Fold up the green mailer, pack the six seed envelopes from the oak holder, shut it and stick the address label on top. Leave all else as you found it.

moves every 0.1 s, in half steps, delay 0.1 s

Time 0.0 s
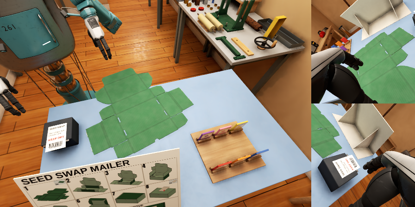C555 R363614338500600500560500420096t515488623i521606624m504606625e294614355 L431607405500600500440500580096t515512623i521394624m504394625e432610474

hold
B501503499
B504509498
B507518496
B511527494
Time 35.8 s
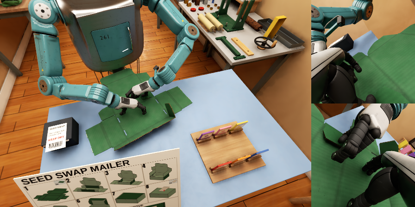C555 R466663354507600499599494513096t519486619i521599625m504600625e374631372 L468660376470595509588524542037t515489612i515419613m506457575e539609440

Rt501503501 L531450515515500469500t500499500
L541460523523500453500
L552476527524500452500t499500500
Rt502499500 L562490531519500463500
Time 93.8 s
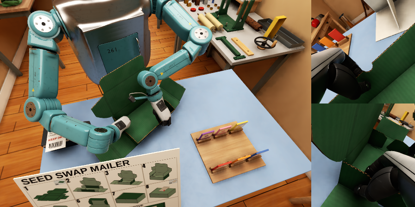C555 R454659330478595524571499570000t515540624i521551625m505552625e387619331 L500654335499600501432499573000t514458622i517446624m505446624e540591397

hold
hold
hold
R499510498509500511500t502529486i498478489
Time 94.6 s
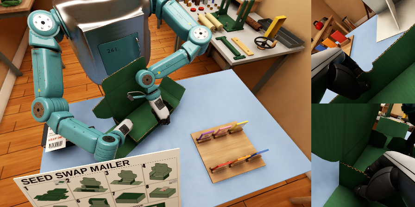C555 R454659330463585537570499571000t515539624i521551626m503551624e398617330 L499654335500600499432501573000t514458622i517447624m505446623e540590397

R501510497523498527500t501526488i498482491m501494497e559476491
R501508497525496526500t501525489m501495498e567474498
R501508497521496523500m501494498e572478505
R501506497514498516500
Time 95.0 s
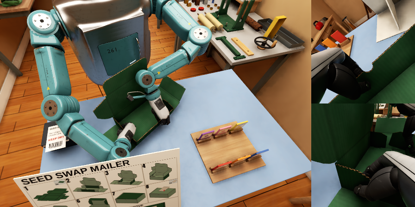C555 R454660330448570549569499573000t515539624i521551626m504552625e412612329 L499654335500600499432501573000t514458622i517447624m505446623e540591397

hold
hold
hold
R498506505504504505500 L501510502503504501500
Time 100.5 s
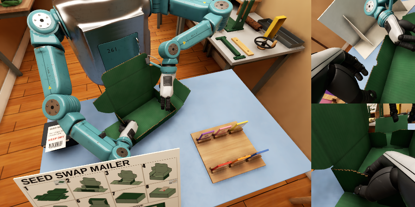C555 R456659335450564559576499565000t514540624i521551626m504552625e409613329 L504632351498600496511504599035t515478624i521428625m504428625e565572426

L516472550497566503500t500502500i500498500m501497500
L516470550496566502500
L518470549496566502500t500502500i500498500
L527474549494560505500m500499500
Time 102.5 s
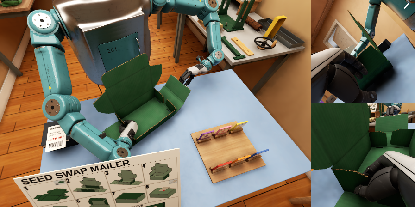C555 R456659335450564559576499565000t514539624i521551626m504552625e409613329 L532649389450579463563562547040t515480624i521426625m504425625e566592476

L501502497500500500500
hold
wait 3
R493516499
R493516499511504510500
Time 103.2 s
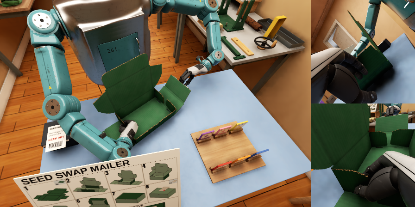C555 R456659335450564559576499566000t514539624i521551626m504552625e409613329 L532649389451579463563562547040t515480624i521426625m504425625e566592476

hold
hold
hold
R494516505
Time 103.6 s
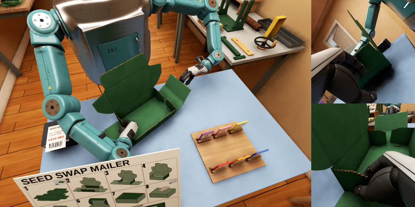C555 R456659335450563559576500565000t514539624i521551626m504552625e409613329 L532649389451579463563562547040t515480624i521426625m504425625e566592476

R492516510
R490516511
R488516512
R488518512
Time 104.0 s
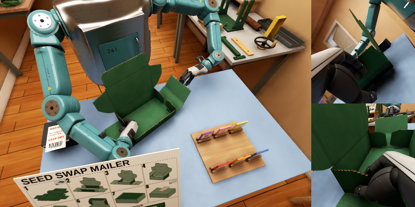C555 R456659335450563560576500565000t513540624i521551626m504552625e408614329 L532649389450579463563562547040t515480624i521426625m504425625e566592476

hold
hold
hold
hold
R488524508
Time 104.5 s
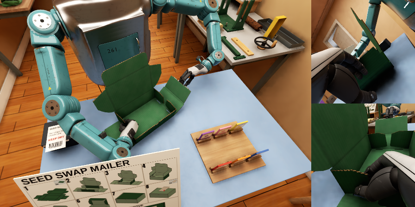C555 R456658336450562560576499565000t513540624i521551626m504552625e409614329 L532649389450579463563562547040t515480624i521426625m504425625e566592476

R488526508
R487526506
hold
hold
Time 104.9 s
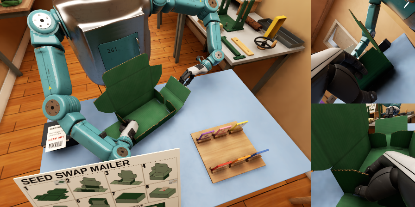C555 R456659336450563559576499565000t513540624i521551626m504552625e409614329 L532649389451579463563562547040t515480624i521426625m504425625e566592476

hold
L489500481498502501500
L478498466499502503500
L471486465499500503500e499518487
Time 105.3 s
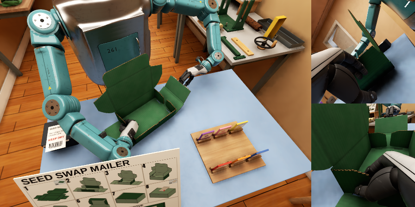C555 R456659336450563559576499565000t513540624i521551626m504552625e409614329 L530649386449578463563563546040t515480624i521426625m504425625e566593473

R486524508 L469470470e497514497
L465466472e497510499
L464468468e499510492
L461474467e498516486
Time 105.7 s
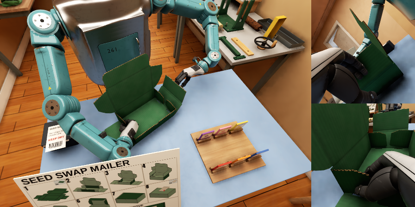C555 R457659336450563559576499565000t513540624i521551626m504552625e409614329 L523643380449578463563563546040t515480624i521426625m504426625e566596472

L460478465e498518481
L460482465
L458486464
L457494462
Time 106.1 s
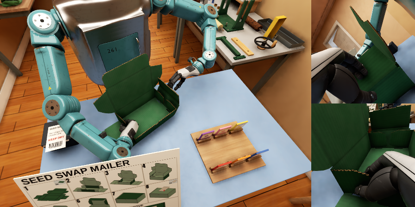C555 R457659336450563559576499565000t513540624i521551626m504553625e409614329 L514639373449578463563563546040t515480624i521426625m504426625e566600467

L458502464
L464516473503502501500
L470532478507504501500
R485524507 L475540483508506503500i500499500
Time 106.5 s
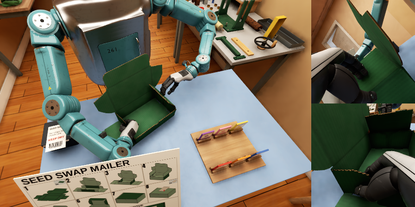C555 R457659336450563559576499565000t513540624i521551626m504552625e409614329 L506642367448578465563562546040t515480624i521426625m504426625e565604459

L476538485509506500500
L477530488520506491500m500500501
L482518488530508480500e517460444
L487512491536508473500
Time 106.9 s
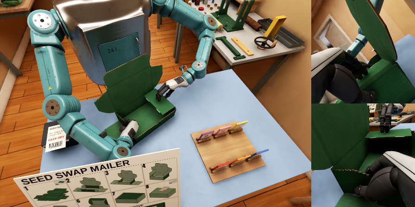C555 R457659336450563559576500565000t513540624i521551626m504552625e409614329 L502647365451585479568552551041t515481624i521425625m504425625e565603450

L488514492539508474500
L487518495540506476500
L489520496539504478500
L489522496539504480500m500502500
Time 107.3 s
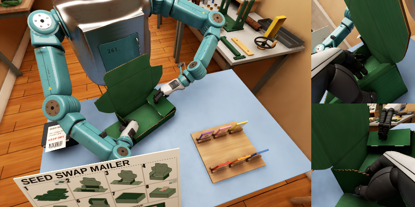C555 R457659336450563559576500565000t513540624i521551626m504552625e409614329 L500651366466594502577527557042t515482624i521425625m504425626e566595440

L488522497539504480500e484472430
L488522499536502488500t500498500e483482442
L494520501529502496500
L496514500518500501500t501497500
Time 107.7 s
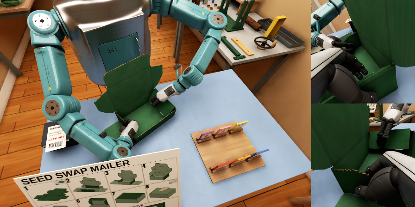C555 R457659336450564559576500565000t513540624i521551626m504552625e409614329 L499655367476592530581501559041t515482624i521425625m504426626e562591424

hold
hold
Lm500501499
Lt500498500i500502500
L503502501503500503500t500499500i500505500
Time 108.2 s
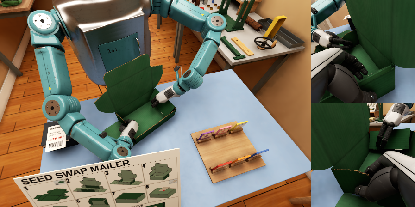C555 R457659336450564559576500565000t513540624i521551626m504552625e409614329 L498656367476591533580500560042t515482625i521425625m504425625e562591423

L506504504506500504500i500507500m500501500
L506506504507500506500i500504500m500500501
L506504504507500506500t500499500i499500500m500501500
L507504506509500505500t501492499i500503499m500502499
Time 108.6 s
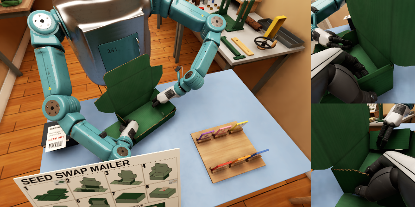C555 R457659336450564559576500565000t513540624i521551626m504552625e409614329 L499656368473589536580500560039t515481625i521430625m504425626e562593424

L509504505509500505500i500504499
L509506505510500507500i500505499m500503499
L509506505509500505500t500497499i500505499
Lm500503500
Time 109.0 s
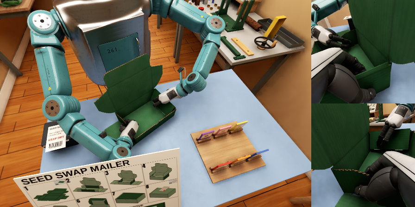C555 R457659336450564559576499565000t513540624i521551626m504552625e409614329 L500657369469585542580500560032t516474624i521429625m504425625e561594424

L503504501503500503500
L503506501510500507500
L504510500519502513500
L506512499523502516500t500499500i500506499m500504499
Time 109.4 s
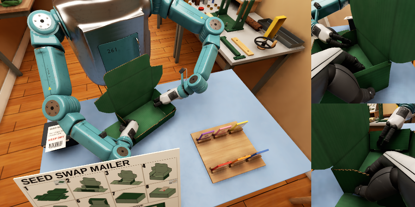C555 R457659336450564559576500565000t513540624i521551626m504552625e409614329 L501657370465582546580500560031t516473623i521429625m504425625e560596422

L506514499522500514500t500497500i500507499
L504512500515500509500t500496500
Li499507499m500504500
Lt500497499i499508498
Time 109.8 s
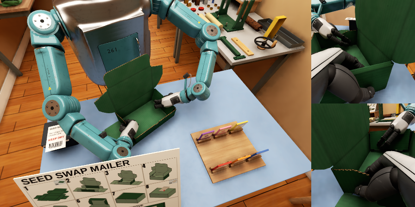C555 R457659336450564559576499565000t513540624i521551626m504552625e409614329 L501658370458572555580501560027t516470623i522431625m504426625e557600420

Lt500497499m500504499
L503506503t500494498i500511498m500506499
Lt500493499m500506499
L503504501506500493500t500493498i500511497m500506499
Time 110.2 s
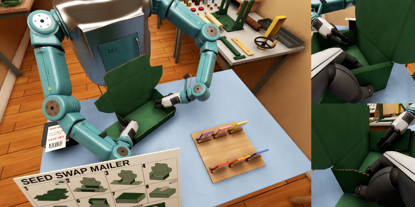C555 R457659336450564559576499565000t513540624i521551626m504552625e409614329 L501658370458572555580501560022t516467622i521433625m504428625e557600420

L500504496514500483500t500492498i499511497e494476476
L497504493522500475500t500491497i499513496m500507498
L498504490524500471500t501489497i499513497
L497504488523500472500t501494499i500505499m500503500
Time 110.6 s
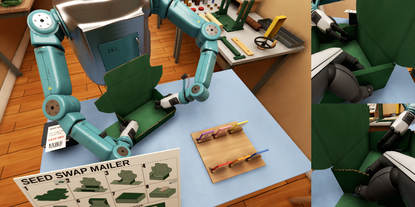C555 R457659336450563559576500565000t513540624i521551626m504552625e409614329 L501658370467570563579484559018t516467623i521437624m504431624e554595414

L495502485522500470500t501500500i500497501m500498501
L499502487516500477500t501498499
L501500493508500488500m500499500
L503500497503500497500t500489498i500506498m500504499
